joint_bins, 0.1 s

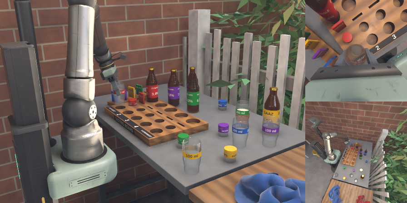R joints -40 11 19 121 -30 53 109, 321 301 112, 30 -18 -94, -50 -86 0, 55. Torso joints 413. Base. Camera -235 -1000 522, 47 83 -32, 86 -50 -3

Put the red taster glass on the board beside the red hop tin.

128 128 128 129 128 128 129 118 128 128 128 128
